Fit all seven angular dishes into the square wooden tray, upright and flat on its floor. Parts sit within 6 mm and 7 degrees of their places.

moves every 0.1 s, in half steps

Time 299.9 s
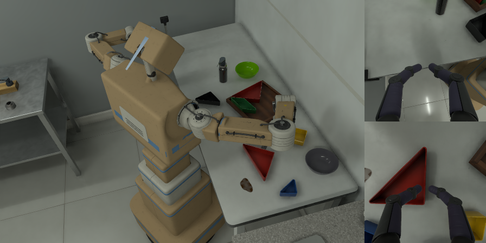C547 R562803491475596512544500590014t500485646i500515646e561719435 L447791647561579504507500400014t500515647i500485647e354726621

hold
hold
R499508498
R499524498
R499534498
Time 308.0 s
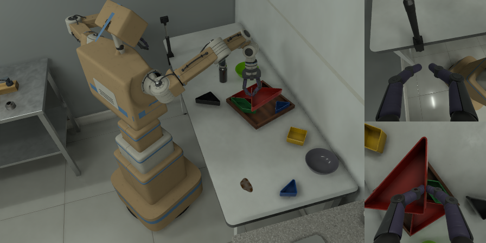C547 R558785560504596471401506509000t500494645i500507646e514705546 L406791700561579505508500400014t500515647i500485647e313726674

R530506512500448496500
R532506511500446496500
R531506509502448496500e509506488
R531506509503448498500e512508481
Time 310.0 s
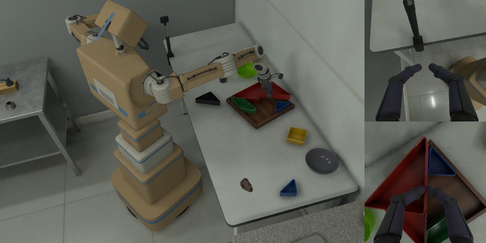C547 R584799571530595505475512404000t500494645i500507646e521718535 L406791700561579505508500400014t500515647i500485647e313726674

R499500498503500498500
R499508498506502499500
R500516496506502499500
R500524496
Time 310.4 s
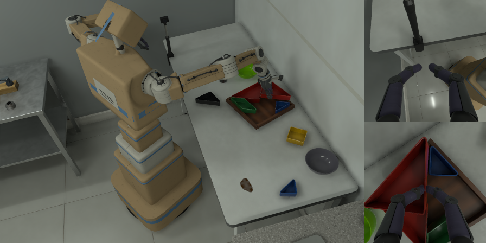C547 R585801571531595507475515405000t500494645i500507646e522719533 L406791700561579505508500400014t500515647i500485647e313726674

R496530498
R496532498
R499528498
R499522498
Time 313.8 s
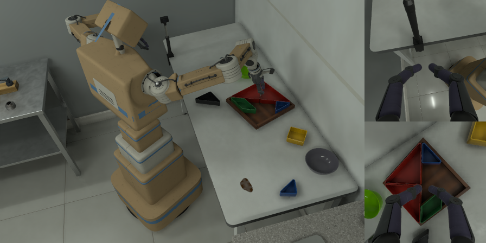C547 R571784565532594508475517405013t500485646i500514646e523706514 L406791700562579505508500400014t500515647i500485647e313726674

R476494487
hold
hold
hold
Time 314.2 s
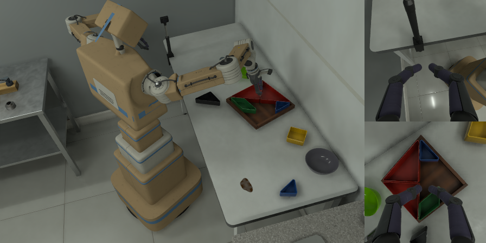C547 R569783564531595508475516405013t500485646i500514646e523706512 L406791700561579505508500400014t500515647i500485647e314726674

hold
R497498499
R495500508504504500500
R493502520510508501500
R492502530514512501500
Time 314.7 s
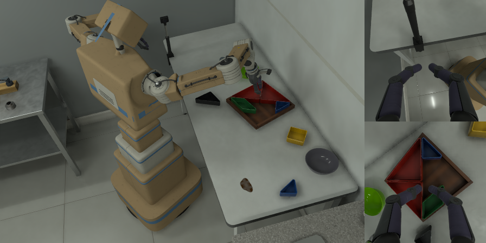C547 R568784567531594511470520407013t500485646i500514646e523706513 L406791700561579505508500400014t500515647i500485647e313726674

R491502540520516502500
R487502549525520504500e507530503
R485502558531526505500e507536500
R484498563536532506500e507536503
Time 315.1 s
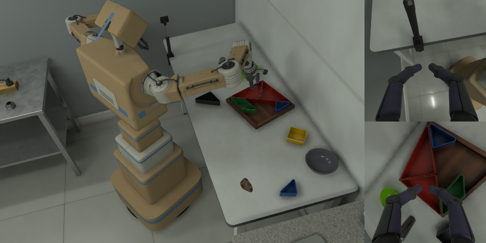C547 R565785580531592524454537419013t500485646i500514646e524711513 L406791700561579505508500400014t500515647i500485647e313726674

R484492570543538509500e505536501
R484486570548544514500e505538501
R488478570552550518500e504544500 Le505502504
R494470564555554523500e502550496
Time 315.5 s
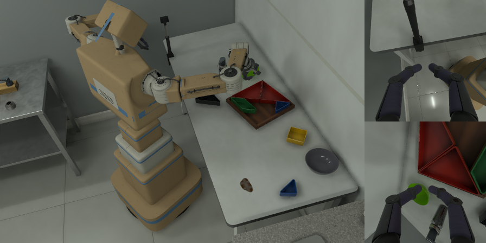C547 R563781596534583544426553457013t500485646i500514646e525719513 L406791700561579505508500400014t500515647i500485647e314726674

R501462557561560529500e501552490
R510452548566566533500e499552487
R520444534569572538500e497556483
R534440515574576542500e494558482
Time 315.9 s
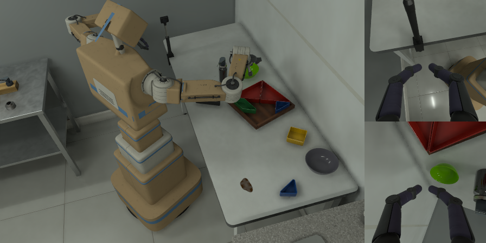C547 R565772606540569560409539516013t500485646i500514646e525731511 L406791700561579505508500400014t500515647i500485647e313725674

R548436495577578547500e491556477
R562434470581580550500e488554472
R571434446585584552500e486554469
R578434428592588553500e483556471
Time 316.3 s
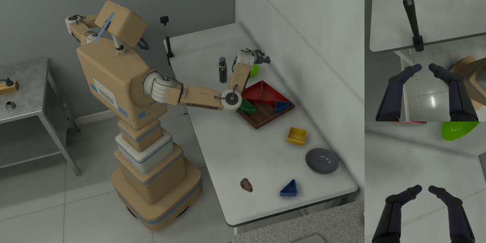C547 R581756598561546564443469576013t500485646i500514646e523742504 L406791700561579505508500400014t500515647i500485647e313726674

R581434424607594555500e477566486
R579448421628604563500e469586514
R571494400644618575500e456604535
R556550360643626580500e444604538
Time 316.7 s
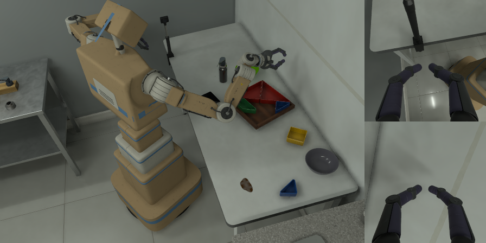C547 R598750577586534538529406518013t500485646i500514646e516760506 L406791700561579505508500400014t500515647i500485647e314726674

R536568325621616570500e449580523
R522540306589598552500e468544505
R514498305560576530500e489512490
R504480311543562518500
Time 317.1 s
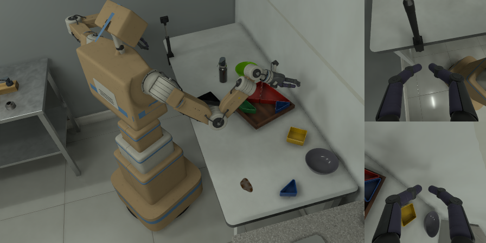C547 R603758539586550507544432442013t500485646i500514646e507772510 L406791700561579505508500400014t500515647i500485647e314725674

R491484324536554518500
R477494332536550518500
R466506353535544516500
R458514367533540516500
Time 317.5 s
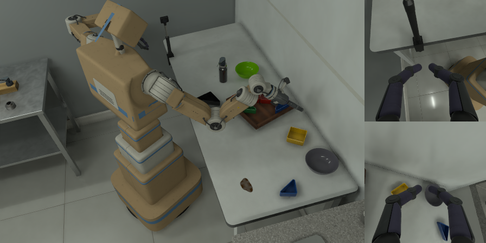C547 R597759499578562493522462410013t500485646i500514646e507773508 L406791700561579505508500400014t500515647i500485647e314726674

R453520386532536514500
R450524400530532515500
R451524417527528514500
R455524432525524511500
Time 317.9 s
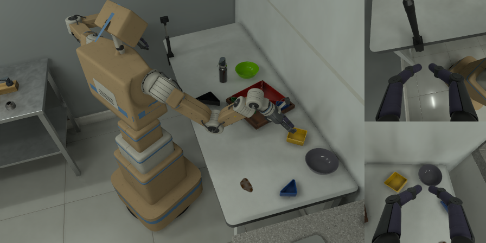C547 R586765478569572491503485401013t500485646i500514646e506773505 L406791700561579505508500400014t500515647i500485647e314726674

R458522446521520508500
R465518460518514508500
R471512471513510506500
R478510478510508506500
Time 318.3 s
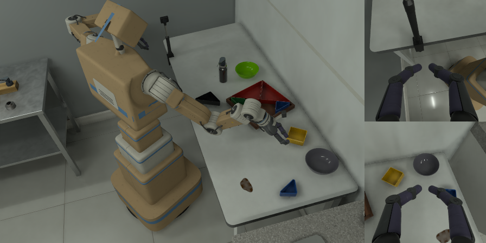C547 R579770471565576494494497400013t500485646i500514646e505774504 L406791700561579505508500400014t500515647i500485647e314726674

R487506487507506503500
R494502494
hold
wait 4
R498496501
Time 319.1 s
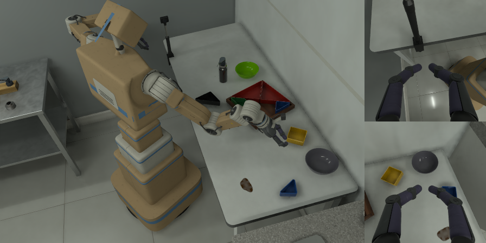C547 R578771469564577495492500400013t500485646i500514646e505774503 L406791700561579505508500400014t500515647i500485647e314726674

hold
hold
R500506481
R503514461
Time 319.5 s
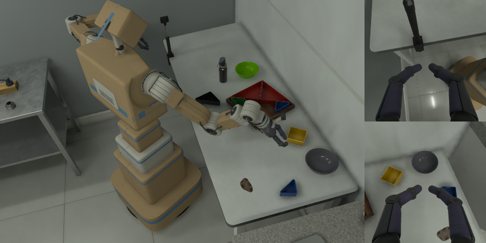C547 R578771468564577495492500400013t500485646i500514646e505774503 L406791700561579505508500400014t500515647i500485647e314726674

R504524444
R506532431
R508542419
R507550410499502498500
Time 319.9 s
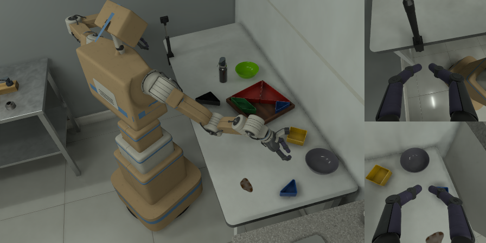C547 R579779454564577495492501400013t500485646i500514646e506772499 L406791700561579505508500400014t500515647i500485647e314726674

R506556408
R505560415
R504564425
R502564441
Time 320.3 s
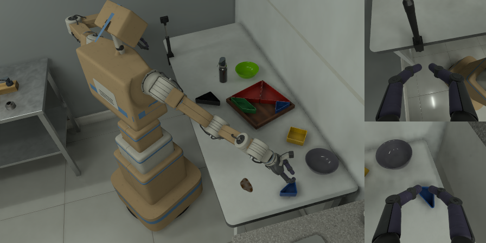C547 R581791438564576495492501400013t500485646i500514646e507768492 L406791700561579505508500400014t500515647i500485647e314726674

R501560458
R499546475499502498500
R499526487
hold
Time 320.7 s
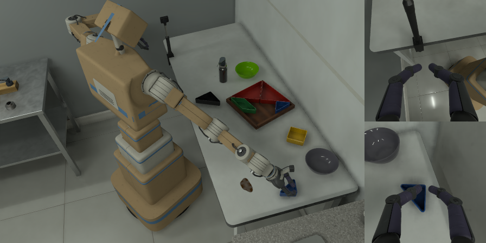C547 R582803430565576495492501400013t500485646i500514646e506768488 L406791700561579505508500400014t500515647i500485647e314726674

hold
hold
R497512499
R497528499e489510497
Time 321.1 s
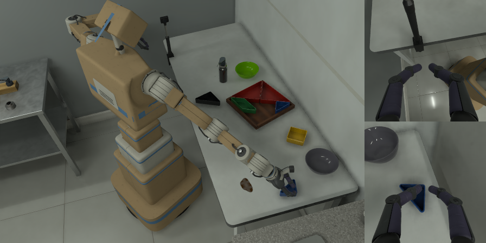C547 R582803429565576494491500400013t500485646i500514646e506768488 L406791700561579505508500400014t500515647i500485647e314726674

R498536501
R498536501
R497528499
R499518498
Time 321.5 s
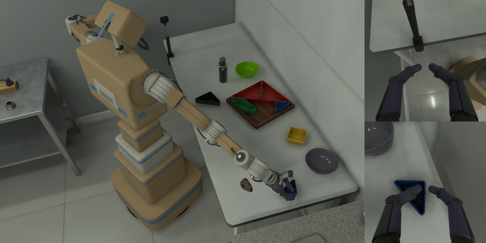C547 R582812429565576495491500400013t500485646i500514646e504770487 L406791700561579505508500400014t500515647i500485647e314726674

R500508500
hold
hold
R497496499
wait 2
Rt500504500i500496500
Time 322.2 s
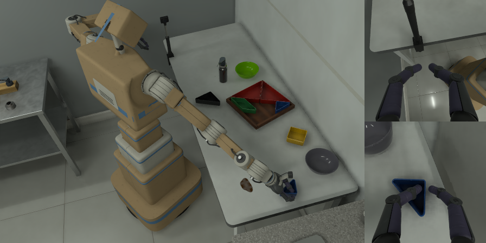C547 R582814429565576494491500400013t500485646i500514646e503770487 L406791700561579505508500400014t500515647i500485647e314726674

hold
Rt500504500
Rt500504500i500496500
Rt500504500
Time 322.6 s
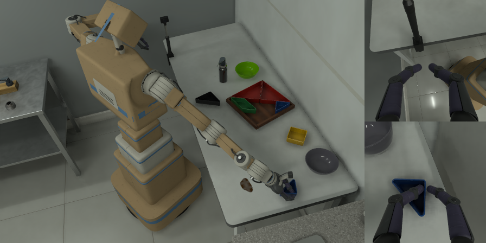C547 R582814429565576494491500400004t500490646i500510646e503770487 L406791700561579505508500400014t500515647i500485647e314726674

Rt500504500i500496500
Rt500499500i500496500
Rt500509496i500487494
Rt500519489i500474484
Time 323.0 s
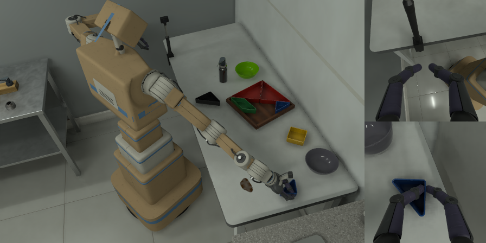C547 R582814429565576494491500400000t500491646i500507646e503770487 L406791700561579505508500400014t500515647i500485647e314726674

Rt500527483i500466475
R497486499t500525484
R497468499t500525485i500466477
R499450505500498500500
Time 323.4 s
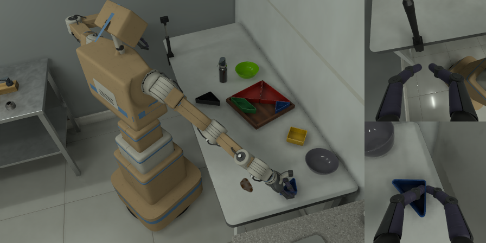C547 R582811429565576494491500400000t500493645i500506645e504770487 L406791700561579505508500400014t500515647i500485647e314726674

R497434514500496500500
R495426531500490500500
R493430555500482500500
R491440575500476500500
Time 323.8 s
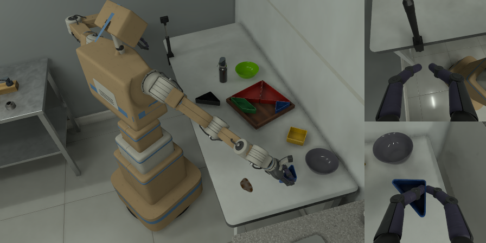C547 R581795439565576500500499400000t500493645i500506645e507769492 L406791700561579505508500400014t500515647i500485647e314726674

R490456589502474499500
R489468599502470499500
R488480600503468501500
R489486602503468501500
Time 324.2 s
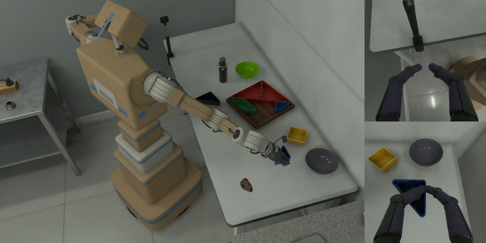C547 R579789460564576514522500402000t500493645i500506645e509769504 L406791700561579505508500400014t500515647i500485647e314726674

R490490601503468501500
R490494601501468502500
R490496604500468500500
R489500599502468499500
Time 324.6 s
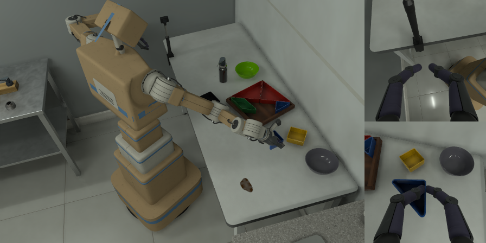C547 R577789483559576528543500410000t500493645i500506645e509770518 L406791700561579505508500400014t500515647i500485647e314726674

R490502601503468501500
R490502601503468501500
R490502601501468502500e492492556
R490504601501468502500
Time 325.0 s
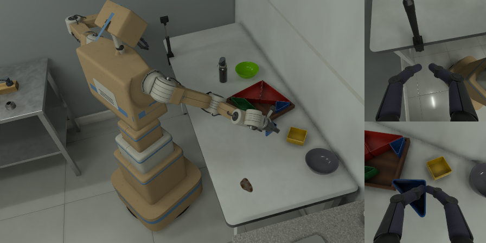C547 R575790506550576541563500423000t500493645i500506645e508769530 L406791700561579505508500400014t500515647i500485647e314726674

R491506598503470501500
R489508599503470501500
R490508601502468499500
R490510601500468500500
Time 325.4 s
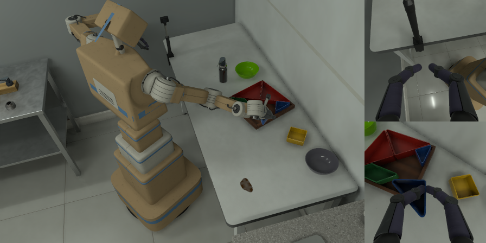C547 R572792529539576552580501439000t500493645i500506645e504768540 L406791700561579505508500400014t500515647i500485647e314725674

R492510600501470502500
R491512598503470501500
R490514601502470499500
R491514594502472499500
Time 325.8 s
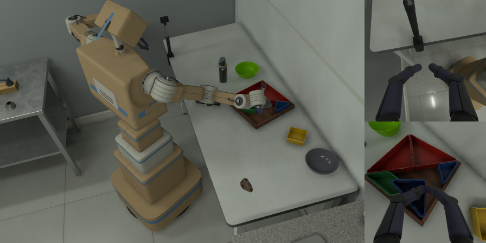C547 R571795549527576559590501456000t500493645i500506645e499768547 L406791700561579505508500400014t500515647i500485647e314725674

R493514586503474501500
R492514577500476500500
R494512560500482500500
R495508538502488499500
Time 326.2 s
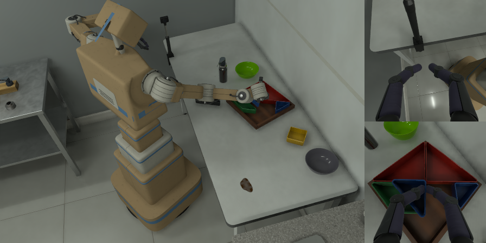C547 R569799567516576563596502474000t500493645i500506645e497768550 L406791700561579505508500400014t500515647i500485647e314725674

R498502513
hold
R501498497
hold
R499502498
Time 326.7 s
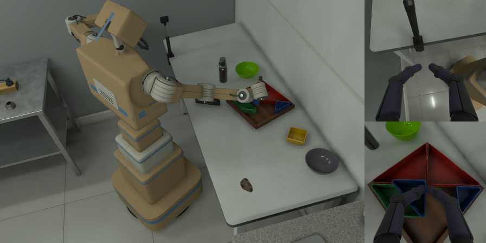C547 R569799568515576563597501475000t500493645i500506645e497767550 L406791700561579505508500400014t500515647i500485647e313725674

R499510498502504496500
R499518498
R498526497
R501530497
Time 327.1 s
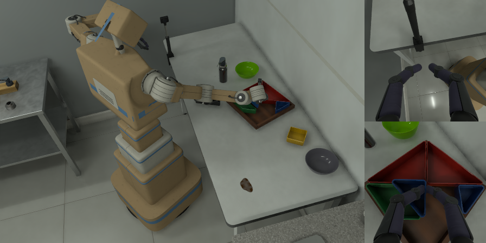C547 R569803568518575564596500473000t500493645i500506645e495769550 L406791700561579505508500400014t500515647i500485647e314725674

R501532497
R498530497
R498522497
R499514498
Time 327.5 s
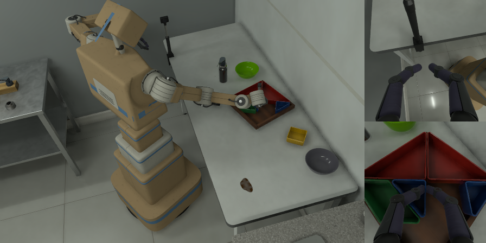C547 R569810568517575564596500473000t500493645i500506645e494771549 L406791700561579505508500400014t500515647i500485647e314725674

hold
hold
hold
R499498498502500499500t500513494i500481490
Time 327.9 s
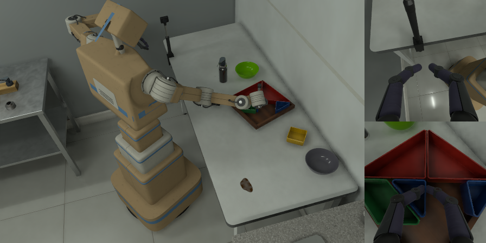C547 R569811568518575564596500473000t500493645i500506645e494772549 L406791700561579505508500400014t500515647i500485647e314725674

Rt500499500i500499500
Rt500498500i500502500
Rt500496500i500504500
Rt500497499i500504499
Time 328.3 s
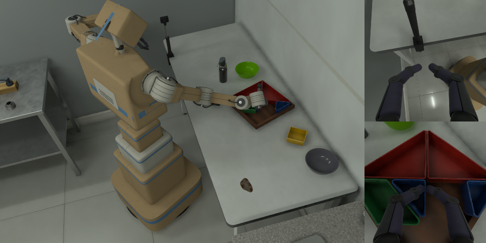C547 R569811568518575564596500473002t500490645i500509646e494772549 L406791700561579505508500400014t500515647i500485647e314725674

Ri500503500
Rt500498500i500503500
Rt500497501i500503501
hold
Ri500502501
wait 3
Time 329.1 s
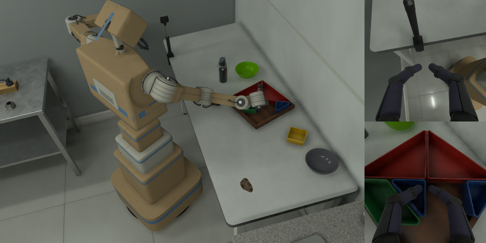C547 R569811568518575564596500473012t500486646i500514647e494772549 L406791700561579505508500400014t500515647i500485647e314725674

R500478496
R500456493500504500500
R506442483500514500500
R513436467500524500500
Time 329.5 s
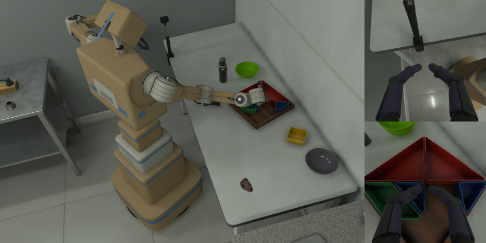C547 R569803567521575563595500469012t500486646i500514647e494770551 L406791700561579505508500400014t500515647i500485647e314725674

R524446446500540500500
R531464430498552501500
R534478424500556500500
R535488421500558500500t500499500
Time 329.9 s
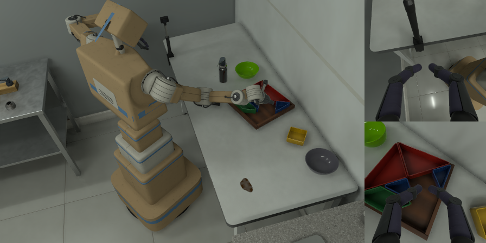C547 R575795555539575553581500441012t500485646i500514647e494773548 L406791700561579505508500400014t500515647i500485647e314725674

R534496424501560502500
R534500424500560500500
R535504426500558500500
R536506423500560500500
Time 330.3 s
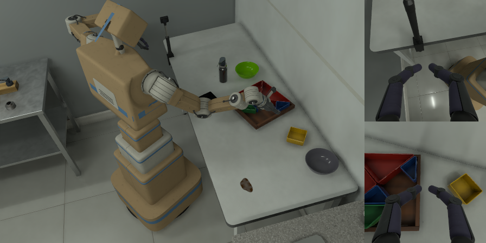C547 R584795536559576528543500410013t500485646i500514647e492782534 L406791700561579505508500400014t500515647i500485647e314725674

R536508423500560500500
R537512425500558500500
R537514425500558500500
R536516427502558499500
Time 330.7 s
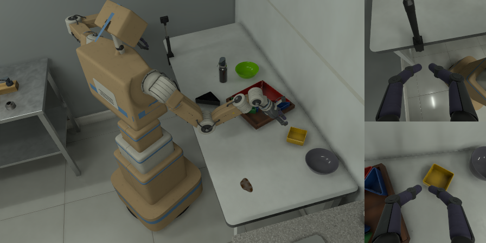C547 R593798519564576499499500400013t500485646i500514647e495783513 L406791700561579505508500400014t500515647i500485647e314725674

R534516431502556499500e536470435
R529518436500550500500
R524518446500540500500
R519514458500532500500
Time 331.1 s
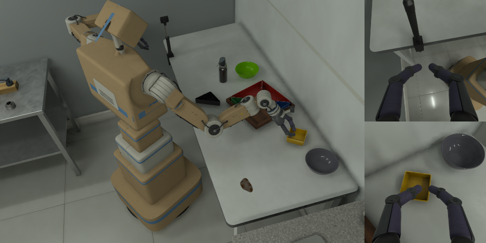C547 R600802504560576476462500407013t500485646i500514647e502777503 L406791700561579505508500400014t500515647i500485647e314726674

R510506478500518500500
hold
hold
hold
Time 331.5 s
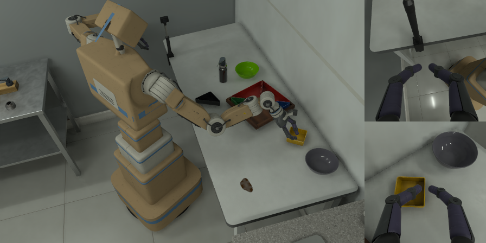C547 R601803501558576471455500411013t500485646i500514647e504775503 L406791700561579505508500400014t500515647i500485647e314726674

R497514499
R499530498
R499536498
R497536499
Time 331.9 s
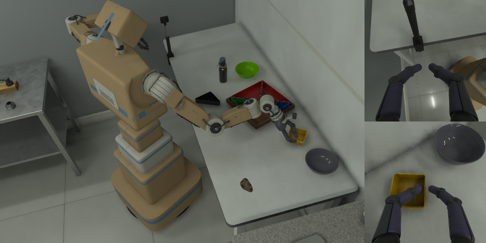C547 R601810501558576471455500411013t500485646i500514647e503776504 L406791700561579505508500400014t500515647i500485647e314726674

R497530499
R498520501
hold
R499500498
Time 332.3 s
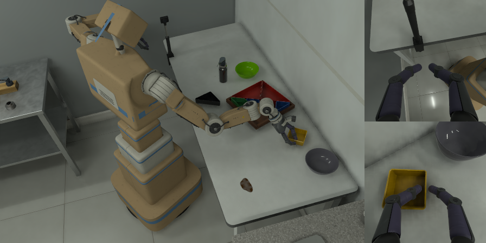C547 R601814502558576471455500411013t500485646i500514647e502777505 L406791700561579505508500400014t500515647i500485647e314726674

hold
hold
Rt500504500i500495500
hold
Rt500504500i500495500
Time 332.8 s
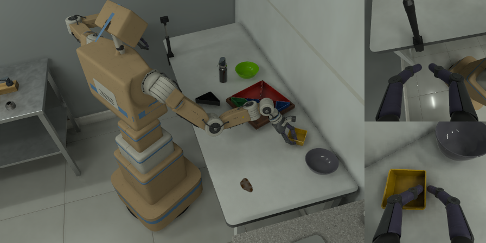C547 R601814502558576471455500411007t500487646i500511647e502777505 L406791700561579505508500400014t500515647i500485647e314726674

Rt500504500i500495500
Rt500504500i500495500
Rt500504501i500495500
Rt500504498i500492496
Rt500514492i500478487
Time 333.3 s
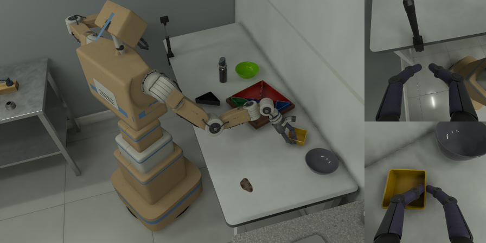C547 R601814502558576471455500411000t500491647i500507647e502777505 L406791700561579505508500400014t500515647i500485647e314726674

Rt500522486i500466477
Rt500525484i500464474
R497494499
R497478499t500524485
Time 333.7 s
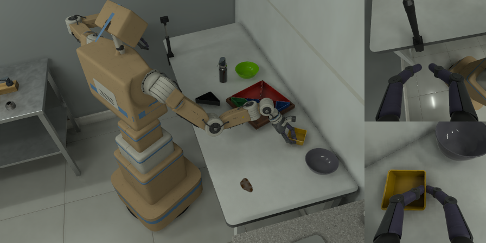C547 R601814502558576471455500411000t500493645i500506646e502777505 L406791700561579505508500400014t500515647i500485647e314726674

R497460499
R498442504
R491430512502498499500
R480426533502496499500
